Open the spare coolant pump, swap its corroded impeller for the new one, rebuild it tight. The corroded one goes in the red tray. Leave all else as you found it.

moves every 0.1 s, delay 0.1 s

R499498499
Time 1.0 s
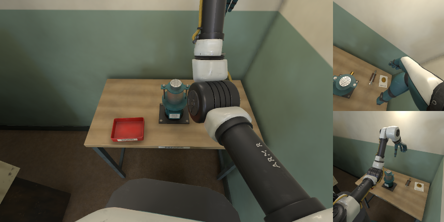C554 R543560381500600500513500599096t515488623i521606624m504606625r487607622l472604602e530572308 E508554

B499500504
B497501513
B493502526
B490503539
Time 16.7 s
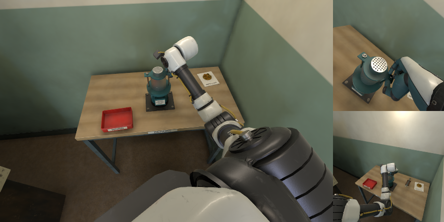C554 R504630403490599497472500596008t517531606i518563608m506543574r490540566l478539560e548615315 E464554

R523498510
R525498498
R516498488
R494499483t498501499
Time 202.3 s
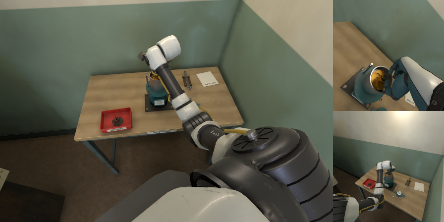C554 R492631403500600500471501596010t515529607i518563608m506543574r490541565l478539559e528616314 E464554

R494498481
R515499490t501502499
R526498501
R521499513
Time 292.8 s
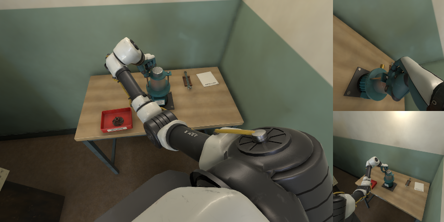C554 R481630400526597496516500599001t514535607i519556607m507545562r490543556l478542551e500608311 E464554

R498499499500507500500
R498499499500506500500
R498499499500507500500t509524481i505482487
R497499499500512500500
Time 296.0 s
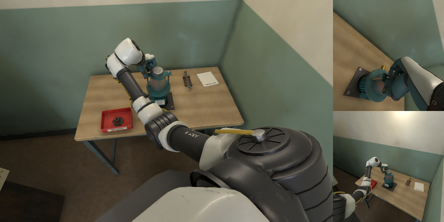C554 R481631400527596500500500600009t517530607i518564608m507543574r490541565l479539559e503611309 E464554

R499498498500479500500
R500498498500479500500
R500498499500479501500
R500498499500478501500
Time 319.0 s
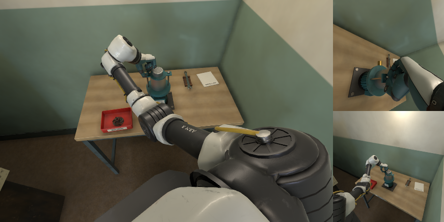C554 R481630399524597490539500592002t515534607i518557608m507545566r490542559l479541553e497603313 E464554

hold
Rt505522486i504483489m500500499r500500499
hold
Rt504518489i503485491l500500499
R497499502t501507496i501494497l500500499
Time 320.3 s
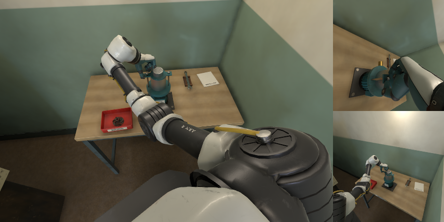C554 R480630399524597490539500592012t518527606i518565608m506544572r490542561l479539556e497603313 E464554

R500499499500485500500m500500502r500497504l500500503
R500499499500480500500r500498504
R500498499501479500500l500500501
R500498499501479500500
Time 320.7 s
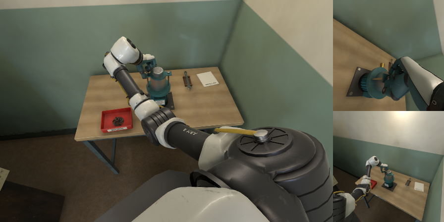C554 R480630400525597495517500599009t517530606i518564608m506543574r490540565l478539559e500608311 E464554

R500498498500478500500
R500498499500478500500
R499498498500478500500
R499499499500479500500
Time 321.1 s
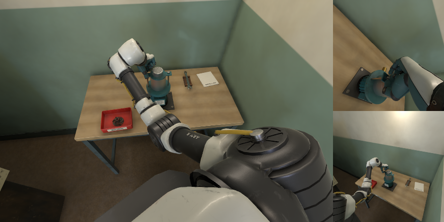C554 R480631400526597503488500599009t517530606i518564608m506543574r490540566l478539559e505612309 E464554

R500498499500479500500
R500498499500479500500
R500498498500479500500
R500498498500479500500
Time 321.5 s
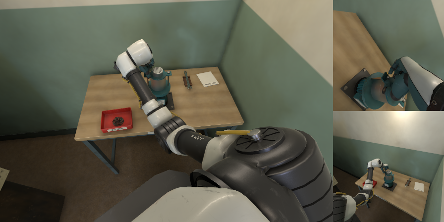C554 R480630400524597510460501592009t517530606i518564608m506543574r490540566l478539559e510615309 E464554

R499498498500479500500
R499497499500479501500
R499498498500480501500
R500499499500486500500
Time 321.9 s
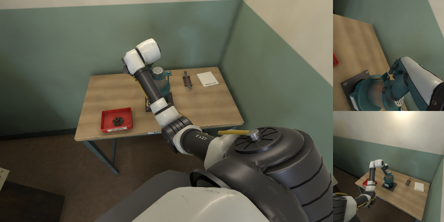C554 R480630401520597516436500577009t517530606i518564608m506543574r490540566l478539559e516616310 E464554

hold
hold
hold
R500498498t500505500i501495500
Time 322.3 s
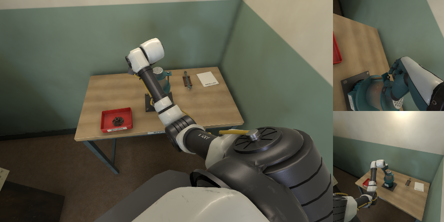C554 R480631401519597517432501573009t517530606i518564608m506543574r490540566l478539559e517616311 E464554

R500498498500501500500
R500498498500502500500i500495500
R500498499500503500500t500497500i500495500
R500498499500504500500t500497500i500499500
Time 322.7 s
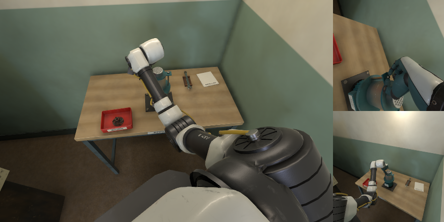C554 R480630401520597517433501575003t517533607i518559608m506543574r490540566l478539559e517616311 E464554

R500498499501506500500t501505496i501494496m500500499r500500499l501500499
R500498498501511500500t501512494i502489493m500500497r500500497l501500497
R500498498500517500500t502514493i503487492m500500497
R500498498500520500500m500500497r500500497l501500497
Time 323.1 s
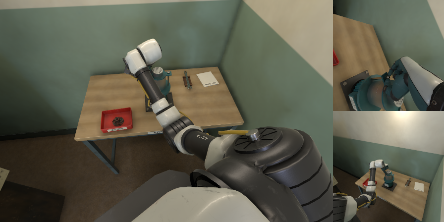C554 R480630401522597514444500583002t517533606i518558607m506544571r490540563l479539557e514616309 E464554

R500499498500520500500t503516492i503485492m500500497r500500497l501500497
R500499498500520500500t503517491m500500497
R500499498500520500500i503484491m500500497r500501497l500501498
R499499498500520500500t504518489i503484490m500500497
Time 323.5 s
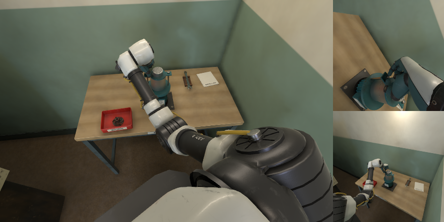C554 R480630400524597508469500595002t516534607i519557607m506544568r490540560l479539554e508614308 E464554

R499500498500520500500l500501499
R499499498500520500500t505519488m500501498r500501499l500501499
R499499498500520500500t506520487i503484489l500501499
R499499498500520499500
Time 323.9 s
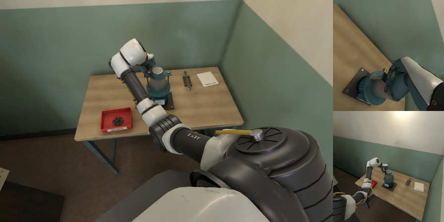C554 R480630400525597501495500600001t514534607i519556607m506544565r490541558l478541553e503611309 E464554

R499499498500519499500t507521486i503483488m500500499r500501499
R499499498500515500500
R498500498500511500500t507521485i504482488l500500499
R498500498500508500500
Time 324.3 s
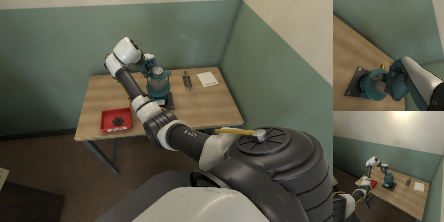C554 R481630400526597496516500599001t514534607i519556607m506544564r490542557l478541552e500608311 E464554

R498500499500507500500t508523484i504481487m500500499r499501499
R498500499500506500500
R498500499500506500500t509524482
R498500499500506500500
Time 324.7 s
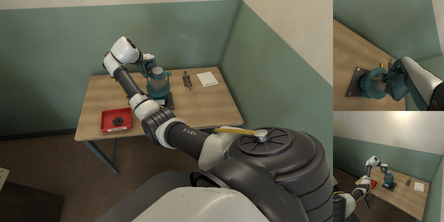C554 R481630400526596494525500597001t514534607i519556607m506544563r490543557l478541552e498606312 E464554

R498500499500507500500
R498500499500507500500
R497500499500507501500
R497500499500506501500
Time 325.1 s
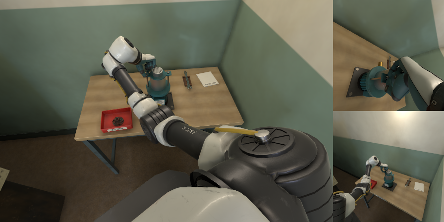C554 R481630400525597491534500594000t514535607i519556607m506544563r489543557l478541552e497604313 E464554

R497500499500506500500
hold
hold
hold
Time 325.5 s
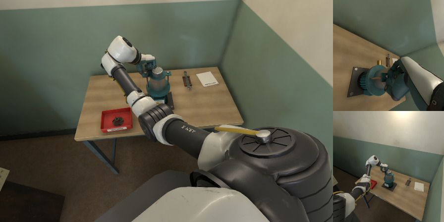C554 R481630399525596490540499592000t516536606i519555607m506544563r489543557l478541552e496603314 E464554

R495499502
hold
R498499500500500500500
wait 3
R495499502t506521487i504484489r500500499l500501499
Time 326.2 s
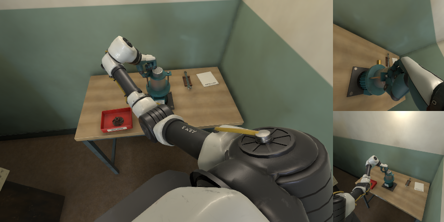C554 R482630399525596490540499592000t517536606i519555607m506544563r489543557l478541552e497604313 E464554

R493499503499498501500t503510494i502492495
Rt500499500i500501500r500500501l500500501
R493499503500499501500t500497500i500503500r500500501l500499501
Rt501495500i499505500
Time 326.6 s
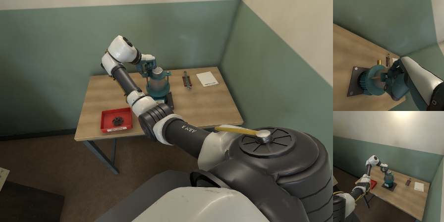C554 R480630400524597490539500592001t516534607i519557608m506544563r490543557l478542552e496603314 E464554

R496497501t501488499i498513499m500499504r500500502l501499502
R499490500t500477502i496524502m500500506r500500504l501498503
R502479499500499501500t499479511i497528515m500500506r500500504l501499502
R505466498501495502500t499477517i498534516m500500506r500498505l501498503
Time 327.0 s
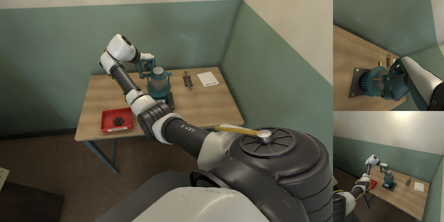C554 R481627400524597490539500592034t516513611i515581614m506544569r490542561l478540554e497602314 E464554

R508458499501490503500t499475513i500524510m500500505l501498503
R514458501501485504500t500481505i501512501r500498503l501499503
R521463503502482506500t500491500m500500502r500500502
R527472502501481506500t499496499r500500502
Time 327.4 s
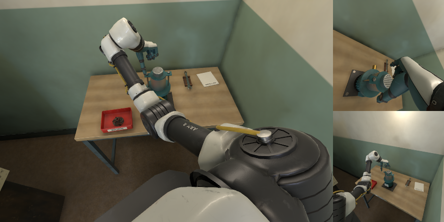C554 R485613401520598495522500597069t516490623i515603624m506544574r490540565l479538558e501603316 E464554

R531478500501481507500i500502499l500501501
R532484497501481506500
R532487493500481506500l500501501
R531490488500481506500
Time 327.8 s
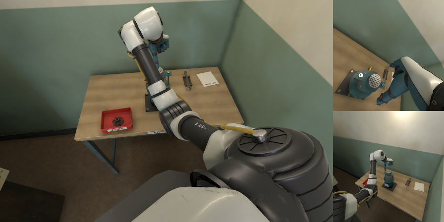C554 R497606401512599500497500600070t515487623i515601625m506544574r490540566l479539559e517608320 E464554

R529492484499481506500
R524495482499484506500
R519496482499488505500
R515498483499490504500
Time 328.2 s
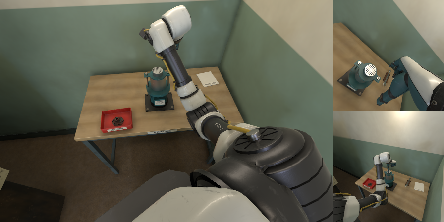C554 R506605395504600501475500597070t515487623i515601625m506544574r490540566l479539559e540611321 E464554

R513499483499491503500
R512500481499492503500
R511500480499493502500
R507499484499495502500
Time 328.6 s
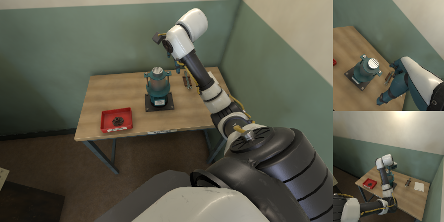C554 R511605388501600501464500593070t515487623i515601625m506544574r490540566l479539559e561608319 E464554

hold
hold
hold
hold
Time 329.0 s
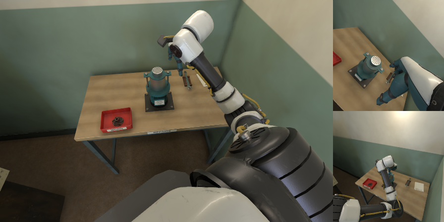C554 R512605387500600500462500593070t515487623i515601625m506544574r490540566l479539559e566606318 E464554

hold
hold
hold
hold
